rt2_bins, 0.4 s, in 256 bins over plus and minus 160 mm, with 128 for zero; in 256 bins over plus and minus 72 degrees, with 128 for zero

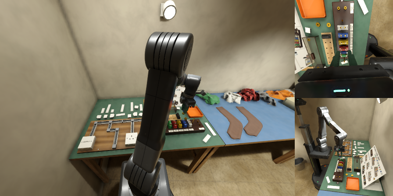R 400 -301 211, 0 1 -100, -100 -6 0, 25. Base. Camera -83 -7 704, 79 -6 -61, -7 -100 0

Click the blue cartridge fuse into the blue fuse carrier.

0 129 103 65 128 128 125 208 128 128 128
